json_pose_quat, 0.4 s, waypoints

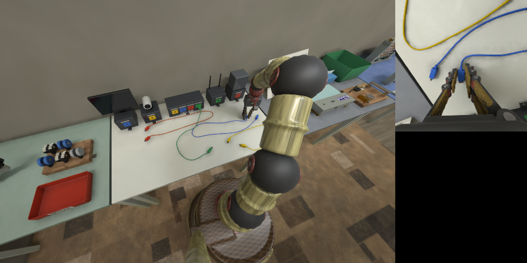R 552 -295 22, -2 -7 -100, 24 97 -7, 20. Base. Camera 45 174 745, 53 -12 -84, -22 -98 0
{"arm": {"position": [0.552, -0.295, 0.022], "rotation": [0.008, -0.123, -0.992, 0.034], "gripper": 0.020}, "base": [0.000, 0.000, 0.000]}

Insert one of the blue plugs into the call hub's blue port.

{"arm": {"position": [0.552, -0.299, 0.021], "rotation": [0.001, -0.123, -0.992, -0.001], "gripper": 0.016}}
